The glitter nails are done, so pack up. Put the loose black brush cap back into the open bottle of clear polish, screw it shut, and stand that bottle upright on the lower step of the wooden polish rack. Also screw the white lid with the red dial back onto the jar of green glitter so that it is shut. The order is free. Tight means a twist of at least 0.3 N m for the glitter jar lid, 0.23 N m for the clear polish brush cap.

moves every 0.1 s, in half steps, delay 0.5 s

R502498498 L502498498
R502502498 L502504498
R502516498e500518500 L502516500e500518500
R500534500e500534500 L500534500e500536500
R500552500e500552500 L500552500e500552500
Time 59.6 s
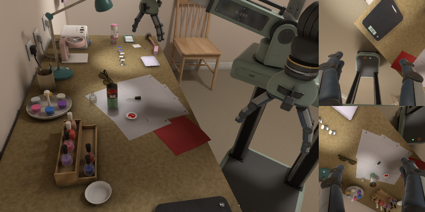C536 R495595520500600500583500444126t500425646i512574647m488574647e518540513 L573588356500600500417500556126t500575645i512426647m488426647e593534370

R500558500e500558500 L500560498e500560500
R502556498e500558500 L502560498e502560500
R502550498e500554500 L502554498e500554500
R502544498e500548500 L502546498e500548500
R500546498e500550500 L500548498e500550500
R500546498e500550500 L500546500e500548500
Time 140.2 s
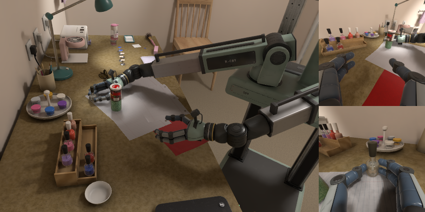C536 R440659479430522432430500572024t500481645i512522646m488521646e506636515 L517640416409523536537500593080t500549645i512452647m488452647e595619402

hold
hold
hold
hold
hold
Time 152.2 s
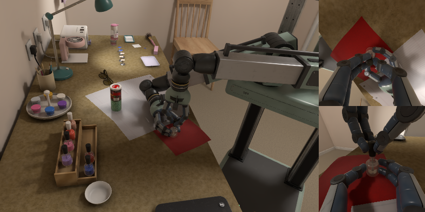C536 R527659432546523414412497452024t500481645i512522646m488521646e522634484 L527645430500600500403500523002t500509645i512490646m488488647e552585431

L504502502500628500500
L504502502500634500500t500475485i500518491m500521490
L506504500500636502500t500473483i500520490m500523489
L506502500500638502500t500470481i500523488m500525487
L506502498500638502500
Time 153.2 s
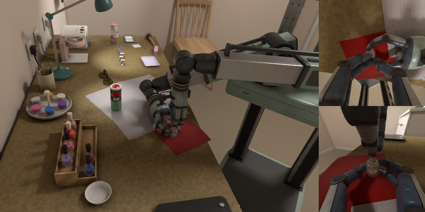C536 R527659432546523414412497452023t500481645i512522647m488521646e522634484 L527645431500600500476499597001t500508645i512491646m488488646e553585432

L502500494500636500500
L502500494500636500500
L500500494500638500500
L500500494500638500500
L500500494500638500500
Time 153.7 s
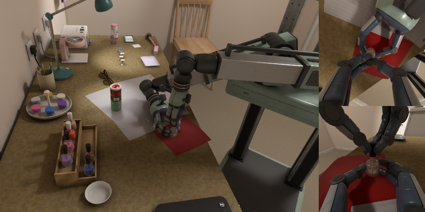C536 R527659432546523414412497452023t500481645i512522647m488521646e522634484 L528646431500600500567500575001t500508645i512491646m488488646e553585432

L500500494500636500500
L498500494500636500500
L498500496500636500500
L496502496500636500500
L496500498500636500500
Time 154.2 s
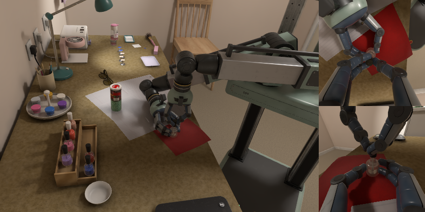C536 R527659432546523414412497452023t500481645i512522647m488521646e522634484 L529646430500600500599500487001t500508645i512491646m488488646e554585431

L496500498500636500500
L498500500500638502500
L498500500500638502500
L498500500500638500500
R500500498 L498502502500636500500
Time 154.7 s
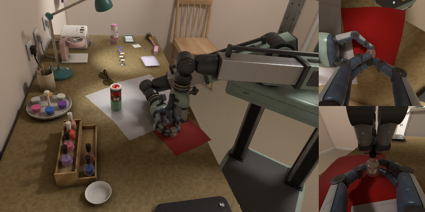C536 R527659432546523414412497452023t500481645i512522647m488521646e522634484 L528646429500600500546500411001t500508645i512491646m488488646e553585430

L498500502500636500500
L498500502500616500500
L500500502500576500500
hold
L502500500500512502500
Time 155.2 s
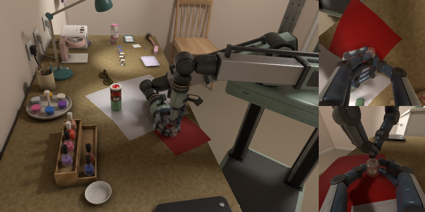C536 R527659432546523414412497452023t500481645i512522647m488521646e522634484 L527646429500600500452500412001t500508645i512491645m488488646e553585430

hold
hold
L502500498500500500500
hold
hold
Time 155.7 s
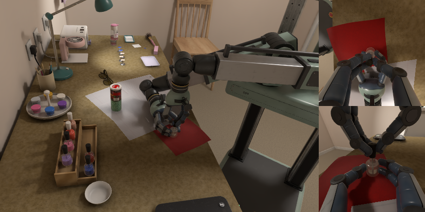C536 R527659432546523414412496452023t500481645i512522647m488521646e522634484 L527646430500600501407500464001t500508645i512491645m488488646e552585430

hold
hold
hold
hold
hold
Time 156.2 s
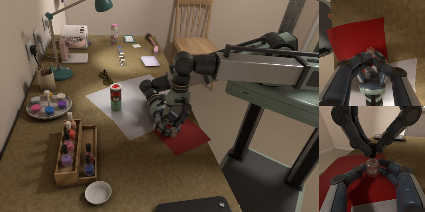C536 R527659432546523414412496452023t500481645i512522647m488521646e522634484 L527646430500600500406500466001t500508645i512491645m488488646e552585430

hold
hold
hold
hold
hold
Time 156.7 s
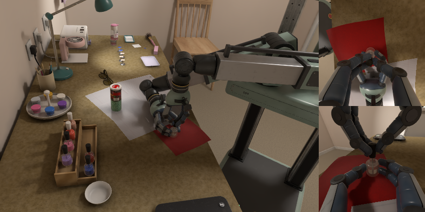C536 R527659432546523414412496452023t500481645i512522647m488521646e522634484 L527646430500600501406500466001t500508645i512491645m488488646e552585430

hold
hold
hold
hold
hold
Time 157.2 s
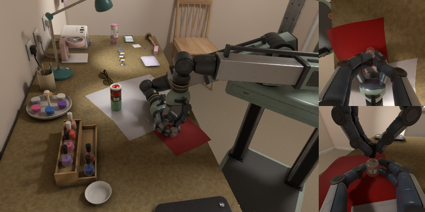C536 R527659432546523414412496452023t500481645i512522647m488521646e522634484 L527646430500600501406500466001t500508645i512491645m488488646e552585430

hold
hold
hold
hold
hold
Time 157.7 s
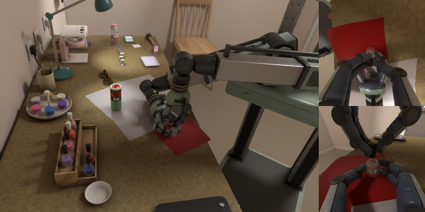C536 R527659432546523414412496452023t500481645i512522647m488521646e522634484 L527646430500600501406500466001t500508645i512491645m488488646e552585430

hold
Lt500474483i500520490m500523489
Lt500486492i500509495m500512494
Lt500504499i500496500m500499499
Lt500511501i500490501m500493500
